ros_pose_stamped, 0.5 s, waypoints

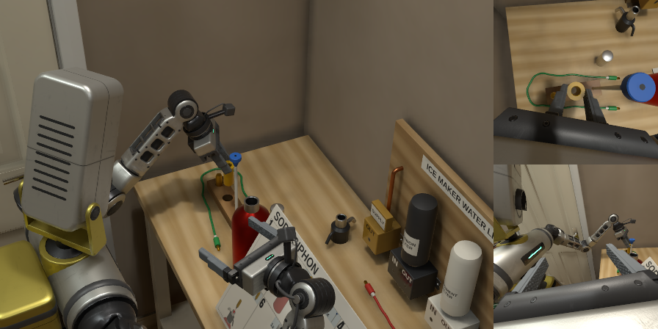R 311 -107 383, -26 96 -7, 97 26 0, 110. L 525 355 142, 43 -17 -88, -42 -91 -3, 31. Base. Camera -150 -1076 1450, 35 69 -64, 89 -46 -1
right_pose: {position: {x: 0.3108, y: -0.1066, z: 0.3828}, orientation: {x: -0.444, y: -0.581, z: -0.416, w: 0.541}}
right_gripper: {position: 0.1100}
left_pose: {position: {x: 0.5248, y: 0.3554, z: 0.1420}, orientation: {x: 0.947, y: -0.215, z: 0.237, w: 0.037}}
left_gripper: {position: 0.0313}
base: {forward: 0.0000, left: 0.0000, turn_left: 0.000}

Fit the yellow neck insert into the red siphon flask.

right_pose: {position: {x: 0.3110, y: -0.1068, z: 0.3828}, orientation: {x: -0.444, y: -0.581, z: -0.416, w: 0.541}}
left_pose: {position: {x: 0.5586, y: 0.3490, z: 0.2623}, orientation: {x: 0.878, y: -0.435, z: 0.198, w: 0.026}}
left_gripper: {position: 0.0266}
